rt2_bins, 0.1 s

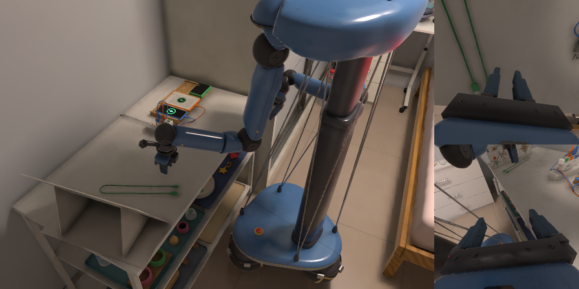R 233 -18 111, 6 91 -41, 100 -6 0, 92. L 350 479 66, 23 -10 -97, 31 -94 17, 30. Base. Camera -438 1085 1054, 48 -57 -67, -77 -64 -1

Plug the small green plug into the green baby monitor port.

0 128 128 128 128 128 128 5 115 133 124 132 141 146 175 128 128 128
